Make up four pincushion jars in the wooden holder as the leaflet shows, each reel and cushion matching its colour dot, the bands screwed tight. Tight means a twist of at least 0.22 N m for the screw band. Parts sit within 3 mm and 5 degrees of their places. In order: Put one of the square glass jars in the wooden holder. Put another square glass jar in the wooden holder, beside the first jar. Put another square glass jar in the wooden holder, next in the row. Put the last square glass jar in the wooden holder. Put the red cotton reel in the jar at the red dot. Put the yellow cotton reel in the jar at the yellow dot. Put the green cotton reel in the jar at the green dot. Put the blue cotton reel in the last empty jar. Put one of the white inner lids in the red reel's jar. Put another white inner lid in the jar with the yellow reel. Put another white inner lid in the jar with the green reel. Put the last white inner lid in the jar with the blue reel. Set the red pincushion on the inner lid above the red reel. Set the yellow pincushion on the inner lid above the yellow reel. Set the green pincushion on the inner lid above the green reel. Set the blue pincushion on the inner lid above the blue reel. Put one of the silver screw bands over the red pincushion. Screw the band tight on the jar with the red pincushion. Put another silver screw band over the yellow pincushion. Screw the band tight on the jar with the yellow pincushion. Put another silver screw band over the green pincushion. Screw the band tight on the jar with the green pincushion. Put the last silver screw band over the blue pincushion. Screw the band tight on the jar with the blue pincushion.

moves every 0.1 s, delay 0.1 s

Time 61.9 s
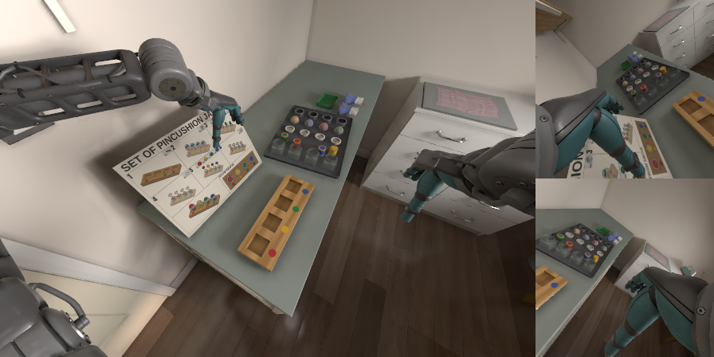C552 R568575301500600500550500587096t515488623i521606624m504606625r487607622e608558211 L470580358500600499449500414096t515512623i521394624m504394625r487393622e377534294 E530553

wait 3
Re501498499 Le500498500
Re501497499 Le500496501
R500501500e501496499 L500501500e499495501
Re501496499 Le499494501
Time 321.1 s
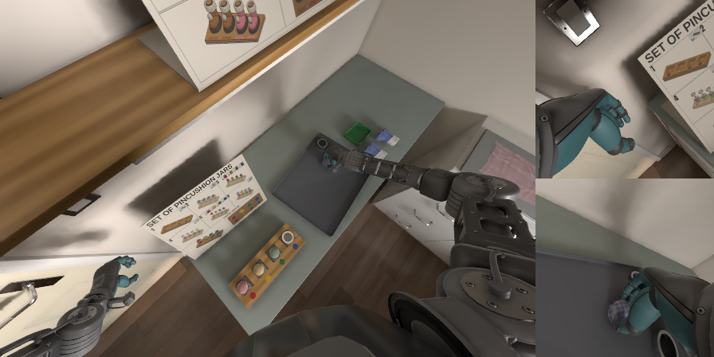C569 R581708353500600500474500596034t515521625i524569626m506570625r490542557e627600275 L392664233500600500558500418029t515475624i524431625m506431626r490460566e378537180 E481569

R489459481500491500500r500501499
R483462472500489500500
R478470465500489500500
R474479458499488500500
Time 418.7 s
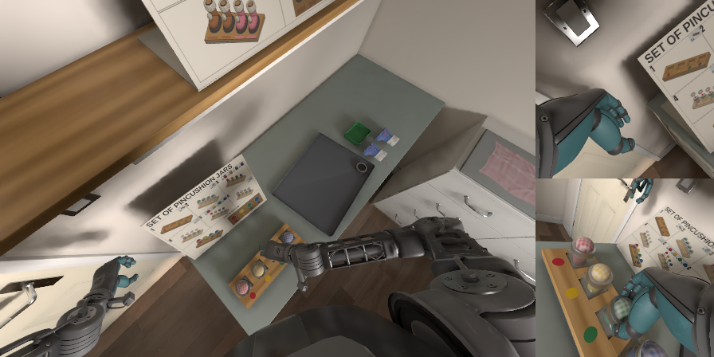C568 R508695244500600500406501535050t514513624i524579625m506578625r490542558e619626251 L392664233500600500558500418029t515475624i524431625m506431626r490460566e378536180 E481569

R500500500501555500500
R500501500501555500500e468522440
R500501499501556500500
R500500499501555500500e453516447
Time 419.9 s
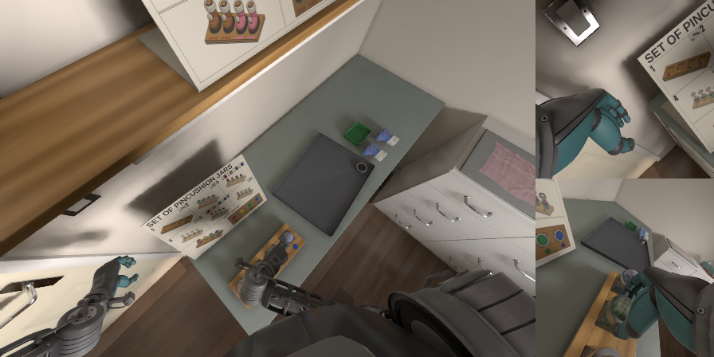C568 R510696244500600500578500563050t515513624i524579625m506578625r490542557e575641196 L392664233500600500558500418029t515475624i524431625m506431626r490460566e378537180 E481569

R501500499t500499500i500501500m500501500r500499500
Rt499497500i500503500m500503500r500499501
Rt499495500i500505500m500505500r500500501
Rt499493500i500507500m500508500r500499504
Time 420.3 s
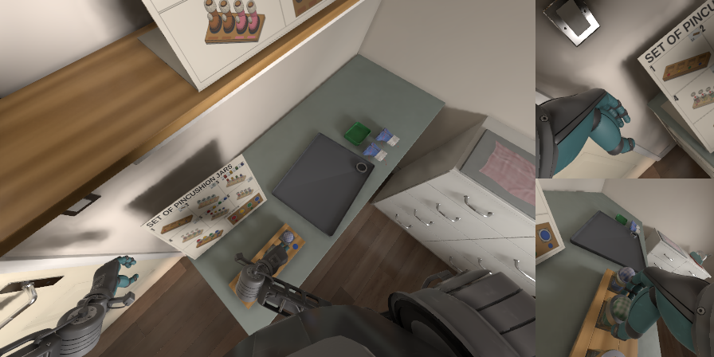C568 R510696243500600500583500556054t515511624i524581625m506580626r490542556e572640195 L392664233500600500558500418029t515475624i524431625m506431626r490460566e378537180 E481569

Rt500496500i500505500m500506500r500499505
Rt500499500m500503500r500498506
Rr500499505
Rr500500504
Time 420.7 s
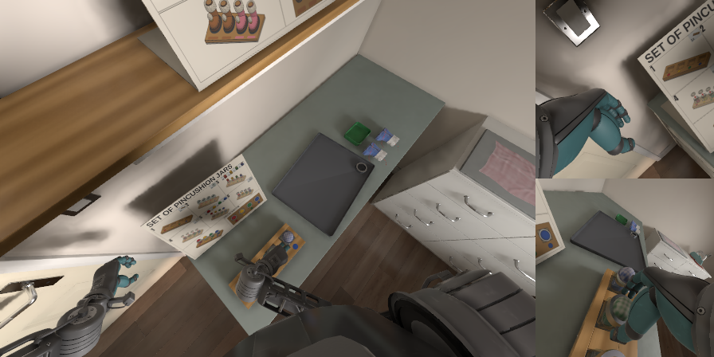C569 R510696243500600500583500556066t515506624i524587625m506587626r490541562e572640195 L392664233500600500558500418029t515475624i524431625m506431626r490460566e378537180 E481569

hold
hold
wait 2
R500500500500498500500
R499500500500487500500e514503509
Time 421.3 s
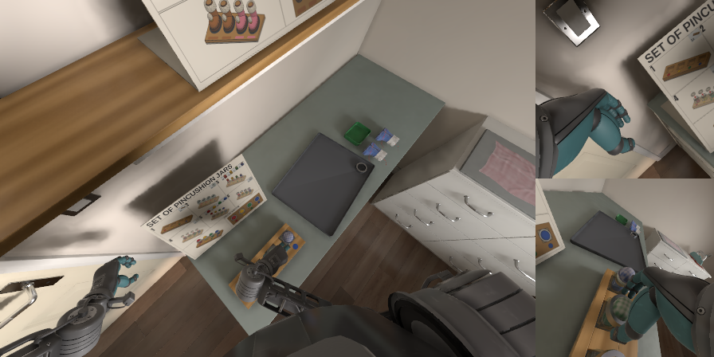C569 R510696243500600500583500556065t515507624i524587625m506587626r490541566e572640195 L392664233500600500558500418029t515475624i524431625m506431626r490460566e378537180 E481569

R499500500500473500500
R500500501500460500500
R499500500500451500500e549501531
R498500500500447500500
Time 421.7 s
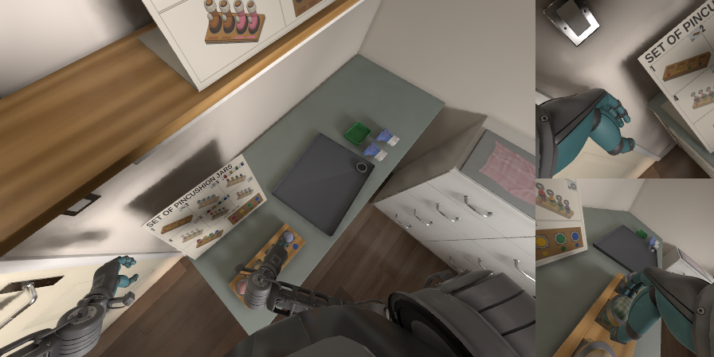C568 R509696244500600500557500582065t515507624i524587625m506587626r490541566e583641201 L392664233500600500558500418029t515475624i524431625m506431626r490460566e378537180 E481569

R499500500500446500500
R499500499499446500500e549488550
R500500500499446500500
R500499501500446500500
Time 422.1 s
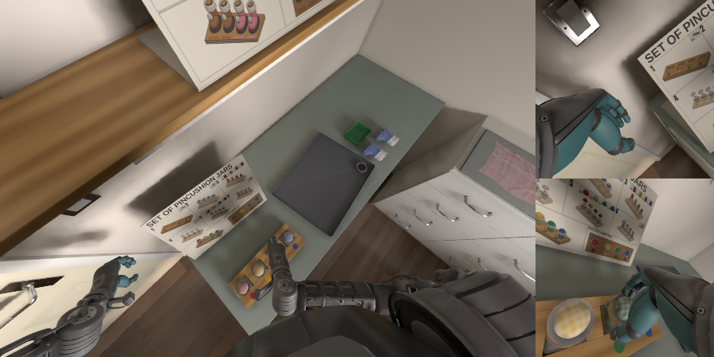C569 R508696243501600500480500598065t515507624i524587625m506587626r490541566e605639219 L392664233500600500558500418029t515475624i524431625m506431626r490460566e378537180 E481569

R500499500499445500500e530476561
R500500500499445501500
R500500502499447501500
R501500501499450500500e501474563
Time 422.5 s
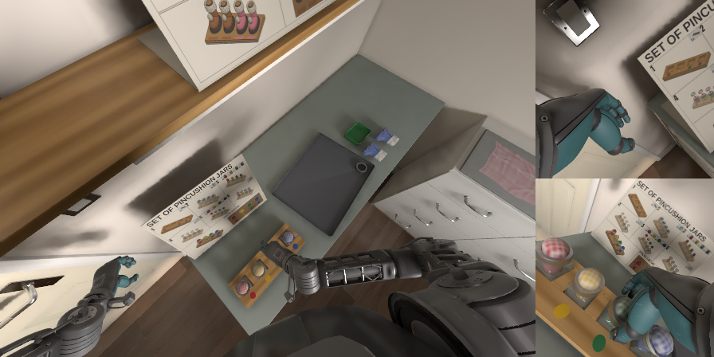C569 R508696243501600501414500552065t515507624i524587625m506587626r490541566e618629244 L392664233500600500558500418029t515475624i524431625m506431626r490460566e378537180 E481569

R500499502499453500500t500502500i500499500m500499500
R500499503498460500500t500505500i500495500m500495500
R499499501498468500500t500505500
R499500500499479500500t500505500i500495500m500495500
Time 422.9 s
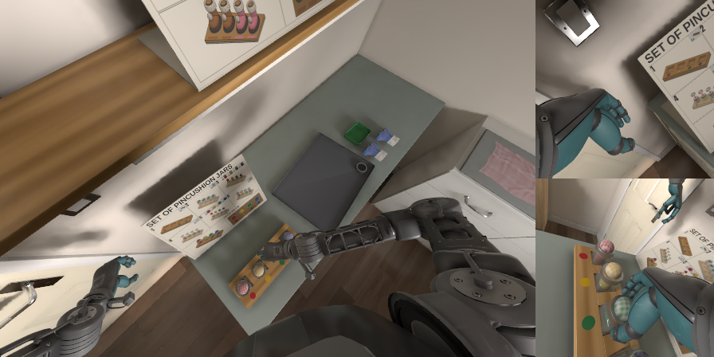C568 R509695243500600501401501485062t515508624i524585625m506585626r490541566e616619269 L392664233500600500558500418029t515475624i524431625m506431626r490460566e378536180 E481569

R499500501499491500500t500504500i500495500m500495500
Rt500504500i500495500m500494500
Rt500499500i500495500m500499500
R499500500500508500500t500503500i499499500m500499499
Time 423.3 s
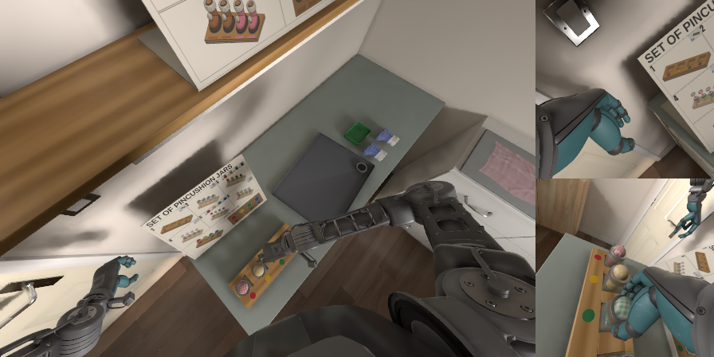C569 R509695243500600500406500466052t515512624i524579625m506580626r490541566e612615276 L392664233500600500558500418029t515475624i524431625m506431626r490460566e378536180 E481569

R499500500500521500500t501509500i499498500m500497499r500500499
R500500499500534500500t501515498i499496499m500494498r500500497
R499501500500542500500i500495499
R499501499501547501500t502514498i500493499m500492498r500500497e509524442
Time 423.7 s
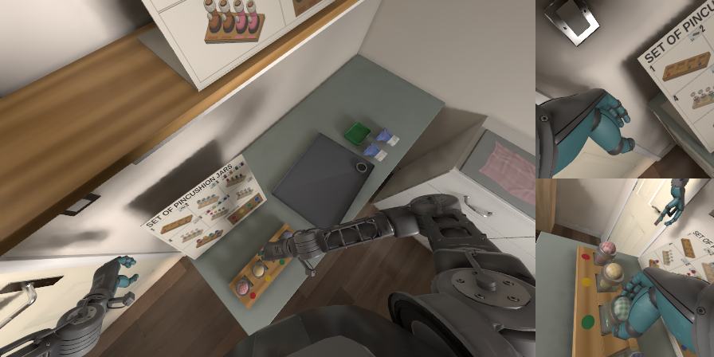C568 R509695243500600500400500494051t514513624i524579625m506579625r490541564e617620266 L392664233500600500558500418029t515475624i524431625m506431626r490460566e378536180 E481569

R499500500501552501500m500492499r500500497
R499500500501554500500m500493499
R499500500501555500500r500501497e479526437
R499500500501555500500
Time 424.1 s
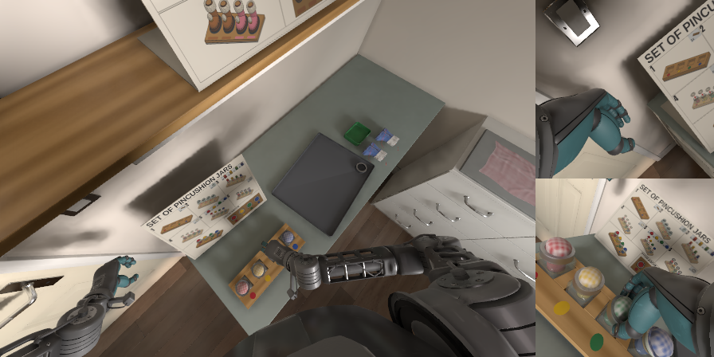C568 R509696244500600499423501564050t514513624i524578625m506579625r490541560e617631240 L392664233500600500558500418029t515475624i524431625m506431626r490460566e378537180 E481569

R499500500501554500500
R500500499501549500500r500501497e460516451
R500500499501540500500
R500500499501528499500t501508500i499496500m500496500r500500499
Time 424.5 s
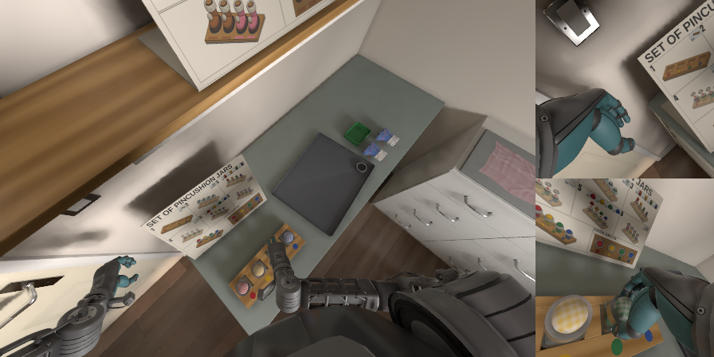C569 R509696244500600500491500600050t514514624i524578625m506579625r490542558e603639216 L392664233500600500558500418029t515475624i524431625m506431626r490460566e378537180 E481569

R500500499500514499500t500501500i500499500m500499500r500499502
Rt500498500i500501500m500501500
R500501500500500500500t500496500i500503500m500503500
Rt500493500i500508500m500507500r500500502
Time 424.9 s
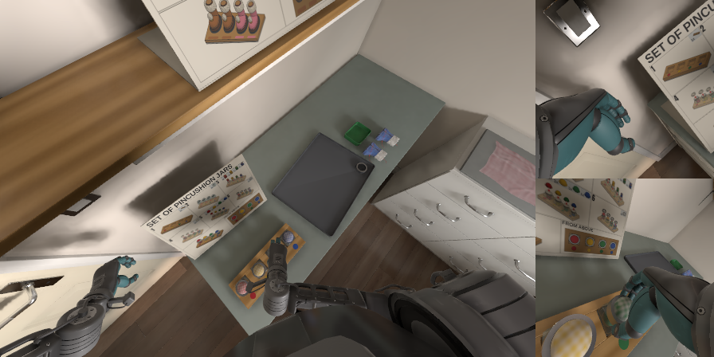C568 R509696244500600500516500599052t514512624i525579625m506580625r490541558e596641209 L392664233500600500558500418029t515475624i524431625m506431626r490460566e378536180 E481569

Rt500495500i499508500m500507500r500499504
Ri499504500m500504500r500499505
Rt501500500r500499505
hold
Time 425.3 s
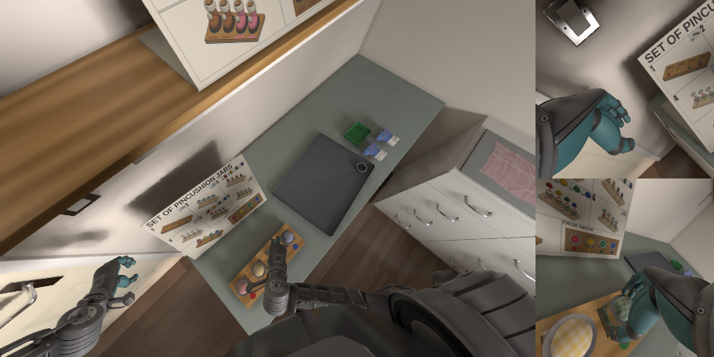C569 R509696244500600500516500599065t514507624i524587625m506587625r490540562e596641209 L392664233500600500558500418029t515475624i524431625m506431626r490460566e378536180 E481569

Rr500500502
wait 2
R500499501t500505500i500495500m500495500
hold
Rt500505500i500495500m500495500
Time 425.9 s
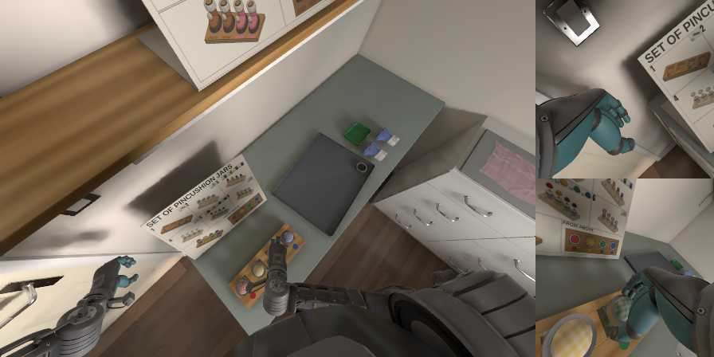C569 R509696244500600500516500599063t515508624i523586625m506586626r490540565e596641209 L392664233500600500558500418029t515475624i524431625m506431626r490460566e378536180 E481569

Rt500504500i500495500m500495500
Rt500504500i500495500m500495500
Rt500499500i500495500m500495500
R500500500500504500500t500506500i500498500m500497499
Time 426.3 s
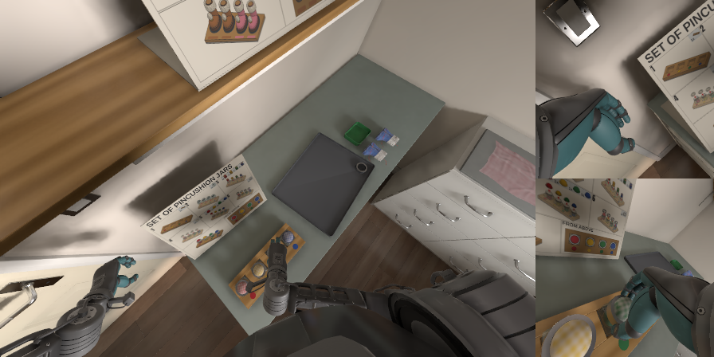C569 R509696244500600500516500599052t515512624i524579626m506580626r490540565e596641209 L392664233500600500558500418029t515475624i524431625m506431626r490460566e378536180 E481569

R500500500500507500500t501520498i499493499m500492498r500500498
R499500499500508500500t502533493i499487498m499487496r500500497
R500500500500508500500t503534491i499485497m499485495
R500500500500508500500t503534491i498482497m499482495r500500497
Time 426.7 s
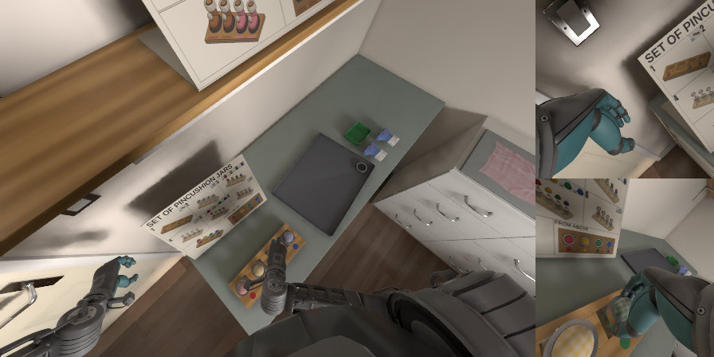C569 R509696244500600500524500597049t515514624i524578626m506579625r490540564e594641207 L392664233500600500558500418029t515475624i524431625m506431626r490460566e378536180 E481569

R500500501500509500500r500500497
R500500501500509500500m500482495
R501500500500508500500t504534491r500501497
R500500500500508500500e492501498
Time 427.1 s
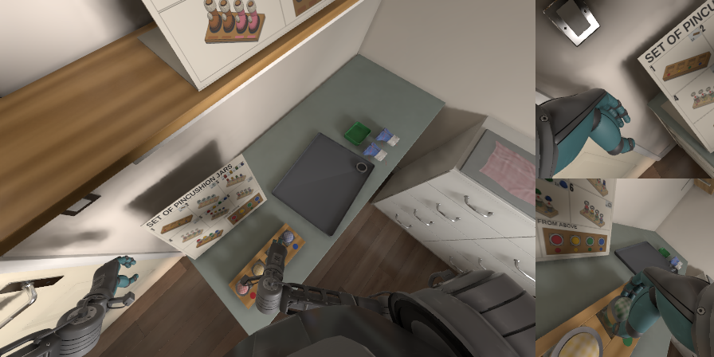C569 R509696244500600500536500593048t515515624i523577626m506578625r490540560e590641205 L392664233500600500558500418029t515475624i524431625m506431626r490460566e378536180 E481569

R500500500500508500500
R500500500500509500500r500501498
R500501500500509500500
R500500500500508500500
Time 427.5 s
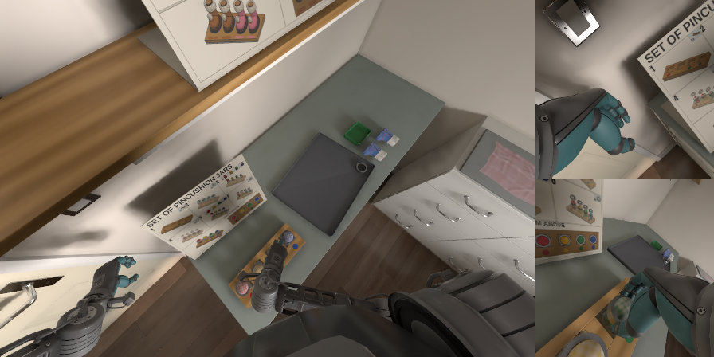C568 R509696244500600500548500588048t515515624i524577626m506578625r490541558e586641203 L392664233500600500558500418029t515475624i524431625m506431626r490460566e378537180 E481569

R501500500500508500500r500501499
R501500500500509500500
R501500500500509499500
R501501500500509499500
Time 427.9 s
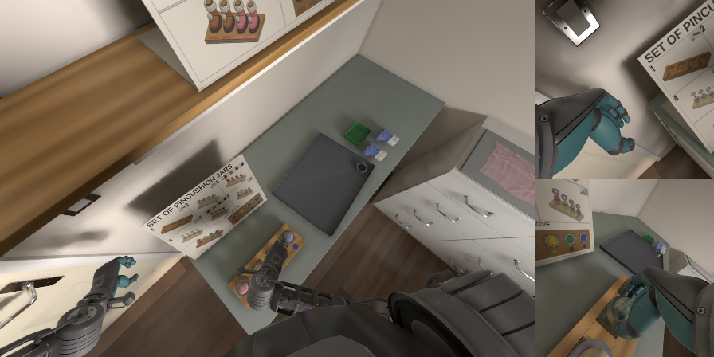C569 R509696244500600500558500581048t514515624i524577626m506578625r490543556e583641200 L392664233500600500558500418029t515475624i524431625m506431626r490460566e378537180 E481569

R501501500500508500500
R501500500500506500500
R501500500500505500500t508535491
R501501500500504500500
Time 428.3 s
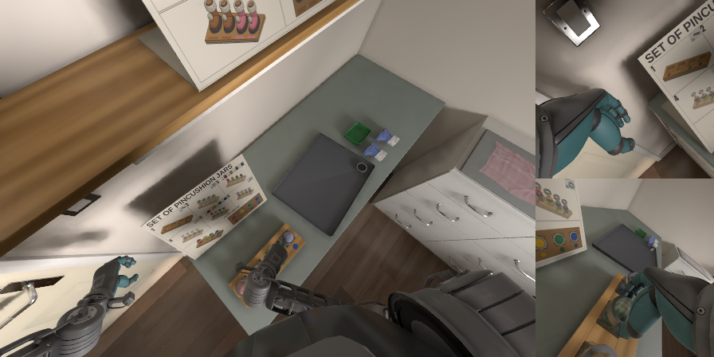C568 R509696244500600500566500575048t512514624i524577626m507578625r490543556e579641199 L392664233500600500558500418029t515475624i524431625m506431626r490460566e378537180 E481569

R501501499500503500500
R501500499500503500500
R501500500500504500500t510535491
R501501500500504499500
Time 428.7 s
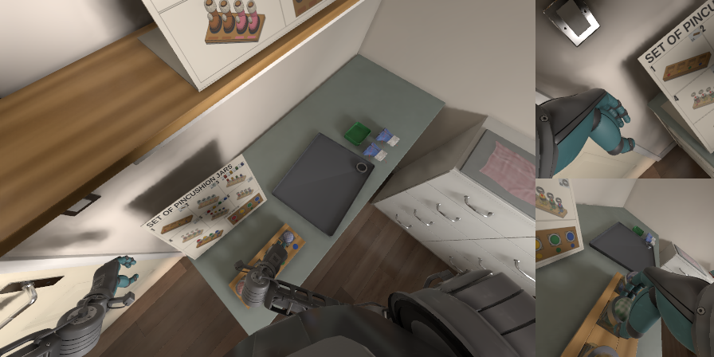C568 R509696244500600500569500572048t512514624i524577626m507578625r490543556e578641198 L392664233500600500558500418029t515475624i524431625m506431626r490460566e378537180 E481569

R501501499500504499500
R501500500500504500500
R501500500500504500500t511535490
R500500500500499500500
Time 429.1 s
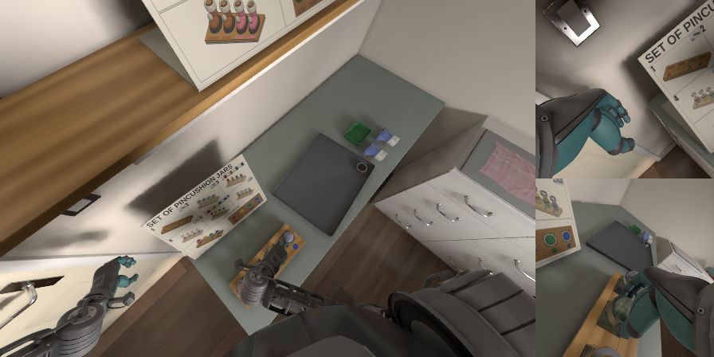C568 R509696244500600500572500569048t512514624i524577626m507578625r490543556e577641197 L392664233500600500558500418029t515475624i524431625m506431626r490460566e378537180 E481569

hold
Rt512535490i497483496
R500500500
hold
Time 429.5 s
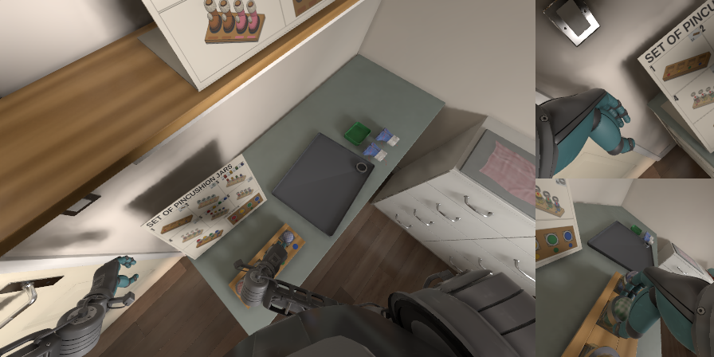C569 R509696244500600500571500571048t514514624i524577625m507578625r490543556e577641198 L392664233500600500558500418029t515475624i524431625m506431626r490460566e378537180 E481569

Rt506518497i498491499m499491498
Rt499500500i500500501m500499500
Rt500498500i500502500m500502500
Rt500497500i500504500m500504500
Rt501491500i500510500m500510500r500499502
Rt502492500i499509500r500499505
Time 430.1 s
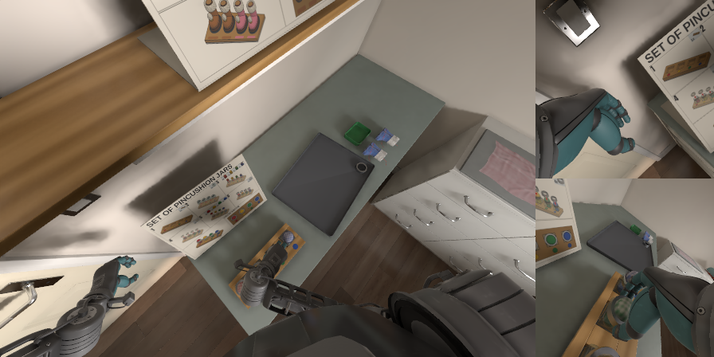C569 R509696244500600500571500570056t513511624i524581626m507582626r490543556e577641198 L392664233500600500558500418029t515475624i524431625m506431626r490460566e378537180 E481569

Rt502496500i499505499m500503500r500499505
Rt501501500i500500499r500499506
Rr500499505
R500493500r500499504
